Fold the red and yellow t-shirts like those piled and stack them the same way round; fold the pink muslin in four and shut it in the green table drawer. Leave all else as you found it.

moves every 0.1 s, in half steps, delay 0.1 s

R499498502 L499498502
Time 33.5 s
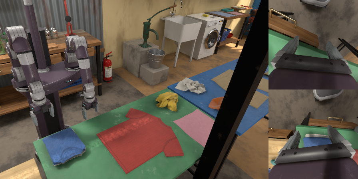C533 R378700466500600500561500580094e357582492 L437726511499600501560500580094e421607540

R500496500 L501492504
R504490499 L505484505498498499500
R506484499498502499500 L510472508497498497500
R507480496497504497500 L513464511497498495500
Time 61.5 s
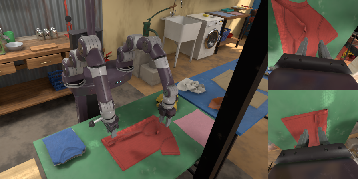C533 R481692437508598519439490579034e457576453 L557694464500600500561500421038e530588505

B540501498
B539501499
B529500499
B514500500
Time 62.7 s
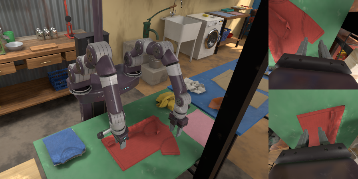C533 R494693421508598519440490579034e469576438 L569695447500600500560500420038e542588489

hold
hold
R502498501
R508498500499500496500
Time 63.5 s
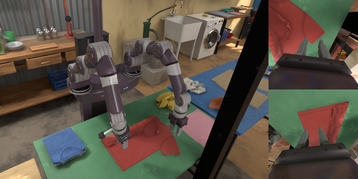C533 R498693420513598518440494580034e469576438 L569695447500600500560500420038e542588489

R549498482489506480500
R552496475485508479500
R550496467481510480500
R542498461478512485500
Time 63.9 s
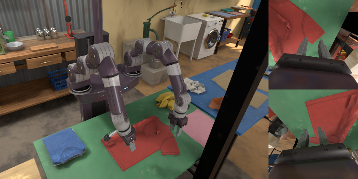C533 R509693416528595509444509583034e471577438 L569695447500600500560500420038e542588489

R533500457477514489500
R521502458478516493500
R509504459477518499500
R493506463479518507500
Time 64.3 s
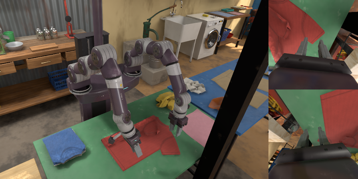C533 R517694407537593490454527585034e474579438 L569695447500600500560500420038e542588489

R480510468483514514500e508514506
R466512469484510520500e507514502
R455512474488506526500e509508496
R449512484495500530500
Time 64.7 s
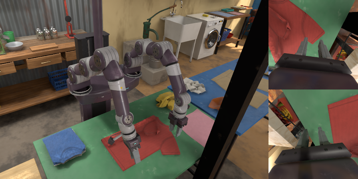C533 R513696400526593475460534585034e476582439 L569695447500600500560500420038e542589489

R449516500503494530500
R456514515510492526500
R463512527517490521500
R473510535520490516500
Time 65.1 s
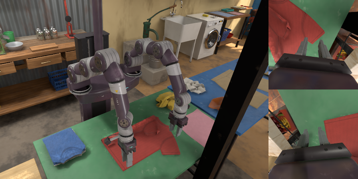C533 R503700398507597476451525584034e477583438 L569695447500600500560500420038e542588489

R484510537521490511500
R492508537522490505500
R498504533519490502500
R500500527515492501500
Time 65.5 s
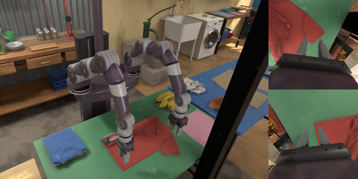C533 R499702405500600491443507582034e477584437 L569695447500600500560500420038e542588489

R503500520512494499500
R501500512508496498500
R499498506
hold
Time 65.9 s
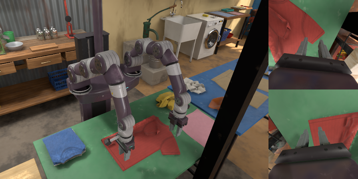C533 R499702410500600500439500579034e477585436 L569695447500600500560500420038e542588489

hold
R500506500e498514500 L503508495
R501514498 L507518488
R501522496 L512530481
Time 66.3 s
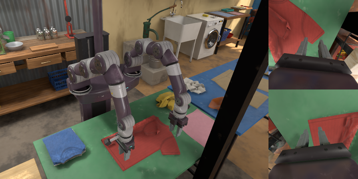C533 R499703410500600500439500579034e477586436 L569696446500600500560500420038e542590489

R503530495 L516538473
R501536498 L515546476
R501534498 L514546480
R500532500 L510546483
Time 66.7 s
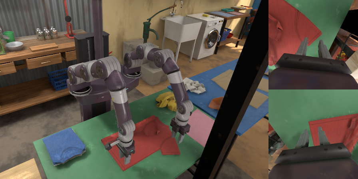C533 R500710409500600500439499579034e479591434 L573704441499600501560501420038e545600485

R500532500 L509548486
R500534500 L507550488
R500532500 L508550490
R499526502 L505542495
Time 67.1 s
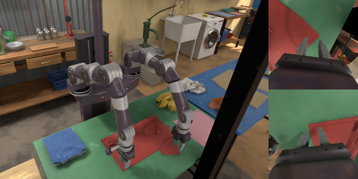C533 R501718408500600500439500579034e481598432 L575715438499600501560501420038e547611481

R499516502 L501528498
R499508502 L500512500
hold
hold
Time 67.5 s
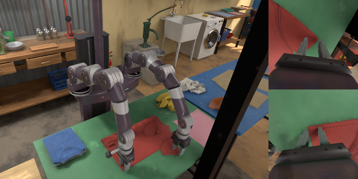C533 R501722408500600500439500579034e482602431 L576722437499600500560501420038e548618480

hold
L499500502
R498500500 L499504502
R498504500 L499504502
R499504502 L500504500
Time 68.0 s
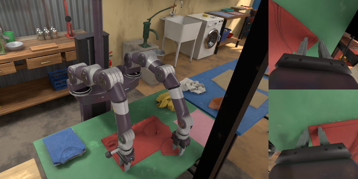C533 R501722408500600500439500579034e482602431 L576723437500600500560500420038e548618480

R499504502 L500504500
R499504502 L499504502
R500504502 L499504502
R500504502 L499504502
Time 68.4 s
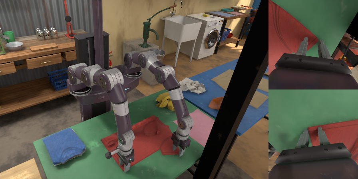C533 R501724408500600500439500579034e482603430 L576724437500600500560500420038e548619480

L499502502
R498502500
L500500500500498500500
R499502502500500500497
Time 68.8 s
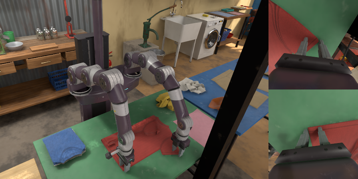C533 R501724408500600500439500579035e482603430 L576725437500600500561500420038e548620480

R499502502500500500490
hold
R500502500500500498509
L499500502
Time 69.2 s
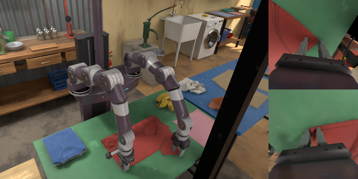C533 R501724408500600500439499579025e482603430 L576725437500600500561500421038e548620480

hold
hold
hold
hold
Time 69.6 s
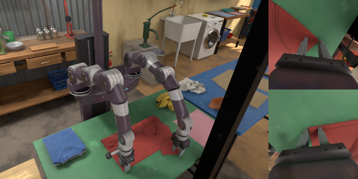C533 R501724408500600500439500579034e482603430 L576725437500600500561500421038e548620480

R499502502500500500490 L498500500500500500490
R499502502500500500490 L498502500500500500490
R498504500498500500490 L498504500500500498490
R498504500498500500490 L500504502500500498490
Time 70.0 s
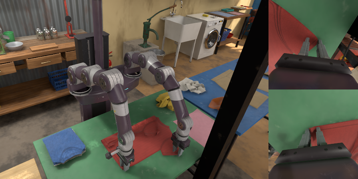C533 R501724408500600500439500579014e482603430 L576725437500600500561501421028e548620480

R498504500500500500493 L500504502500500500490
R500504500500500498493 L500504500498500500490
L500504500498500500491
R498504500500500500500 L498504500500500500491
